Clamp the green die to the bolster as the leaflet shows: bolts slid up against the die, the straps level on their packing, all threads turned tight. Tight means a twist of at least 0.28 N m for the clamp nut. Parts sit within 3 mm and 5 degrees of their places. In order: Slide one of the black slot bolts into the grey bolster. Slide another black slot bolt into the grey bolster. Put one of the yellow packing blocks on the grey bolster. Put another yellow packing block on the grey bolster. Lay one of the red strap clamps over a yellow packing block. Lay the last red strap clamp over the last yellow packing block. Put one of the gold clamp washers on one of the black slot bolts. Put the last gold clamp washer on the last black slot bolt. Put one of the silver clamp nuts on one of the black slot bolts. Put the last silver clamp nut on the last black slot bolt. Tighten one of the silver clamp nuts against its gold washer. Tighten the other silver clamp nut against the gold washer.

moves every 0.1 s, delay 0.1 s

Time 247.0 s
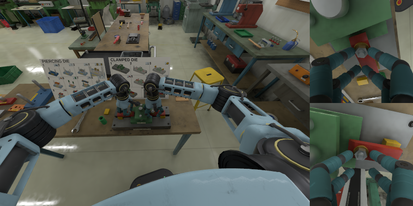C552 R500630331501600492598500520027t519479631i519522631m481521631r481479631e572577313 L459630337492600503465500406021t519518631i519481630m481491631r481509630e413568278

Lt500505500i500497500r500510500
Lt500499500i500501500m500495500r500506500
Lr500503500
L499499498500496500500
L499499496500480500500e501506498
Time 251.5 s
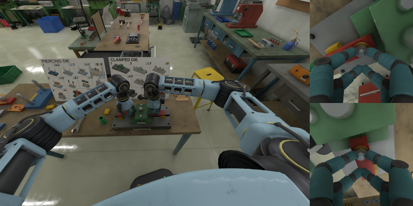C552 R503630334508600498529500596013t518485630i519514630m481505630r481495630e572571314 L461630331496600493589500455014t519515630i519485630m481496631r481507631e414574276

R498499494500531500500t501523488i500463476m500466473r500534473 Lt500489496i500517493m500518490r500482491
R498499495500522500500t502524487i500462475m500465472r500535472 Lt500488496i500518492m500519489r500481490
R499499497500512500500t502525487i500461474m500464471r500536471 Lt500488495i500520491m500521488r500480489
Rt502525486i500461473m500464470r500536470 Lt500487495i500521490m500522487r500479488
Lt500486494i500522489m500523486r500478487
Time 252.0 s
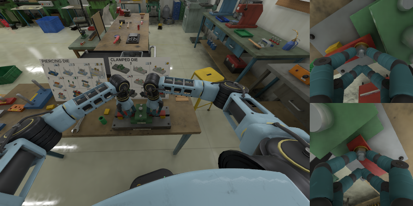C552 R502630333507600495558500582013t517485630i519514631m481505630r481495630e572573314 L461630331496600493589500455014t519515630i519485630m481497631r481507631e414574276

Li500523489m500524485r500476486
Lt500485493i500524488m500525484r500475485
R500499498500503500500 Lt500484493i500525487m500526483r500474484
R499499497500506500500 Li500527486m500527482r500473483
R499499497500509500500 Lt500483492i500528485m500527481r500472482
R499499497500511500500 Lt500482492i500529484m500528480r500471481
R499499497500510500500i499460472 Lt500481491i500530483m500529479r500470480
